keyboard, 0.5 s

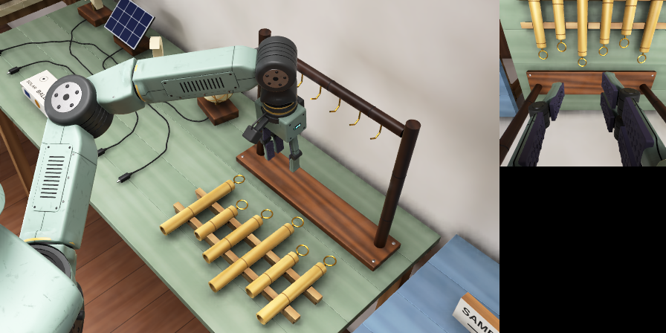R 72 843 813, 10 99 10, -67 0 74, 45. Camera 1141, 0 73 68, 100 0 0

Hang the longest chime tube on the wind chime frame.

> f17
